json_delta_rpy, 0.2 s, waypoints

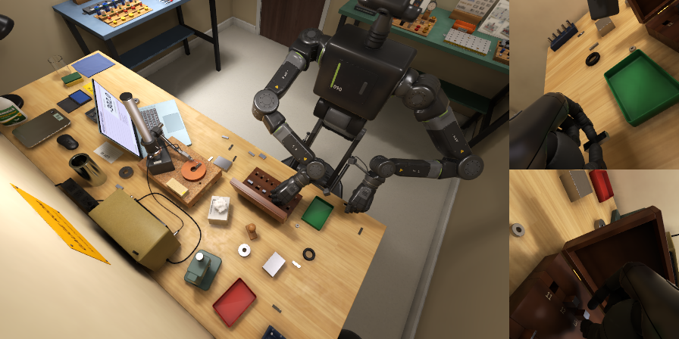R 499 -12 811, 3 -47 -88, 100 0 3, 5, tips 15 32 124, 16 62 126, 7 43 74, -10 40 66, -21 39 59. L 349 249 805, 6 0 -100, -100 -5 -6, 0, tips 18 -35 106, 19 -55 108, 6 -45 63, -10 -43 56, -22 -42 50. Base. Camera 926 139 1712, -45 -29 -84, -59 80 4

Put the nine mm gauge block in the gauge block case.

{"right": {"position": {"x": -6.1, "y": -2.4, "z": 32.7}, "rotation": {"roll": 0.6, "pitch": 1.1, "yaw": 7.9}, "grip": 0.10, "thumb": {"thumb_x": 0.0, "thumb_y": -3.0, "thumb_z": 0.0}, "index": {"index_x": -1.0, "index_y": 3.0, "index_z": -1.0}, "middle": {"middle_x": 0.0, "middle_y": 0.0, "middle_z": 0.1}, "ring": {"ring_x": 0.0, "ring_y": 0.1, "ring_z": 0.2}, "little": {"little_x": 0.3, "little_y": 0.0, "little_z": 0.0}}, "left": {"position": {"x": 1.7, "y": -14.7, "z": 17.3}, "rotation": {"roll": -6.7, "pitch": 0.7, "yaw": 1.7}, "thumb": {"thumb_x": 0.3, "thumb_y": -6.4, "thumb_z": -3.3}, "index": {"index_x": 1.2, "index_y": 6.8, "index_z": -3.9}, "middle": {"middle_x": 0.0, "middle_y": 0.7, "middle_z": -0.2}, "ring": {"ring_x": -0.1, "ring_y": -0.2, "ring_z": -0.1}, "little": {"little_x": 0.4, "little_y": 0.0, "little_z": -0.1}}, "base": {"forward": 0.5, "left": 0.3, "turn_left": 0.0}}
